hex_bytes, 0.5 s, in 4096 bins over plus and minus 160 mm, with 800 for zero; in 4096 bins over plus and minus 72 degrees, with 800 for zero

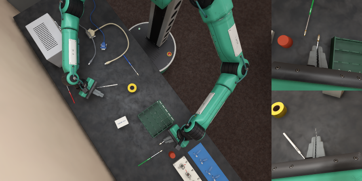R -216 922 118, 62 71 -31, -46 2 -89, 0. L 173 898 -146, -48 81 -34, -56 2 82, 2. Camera 951, 0 99 16, 100 0 0

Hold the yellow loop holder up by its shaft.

8D47CD75C80B7FE7F7F49A5DBD05017968609A8FEE
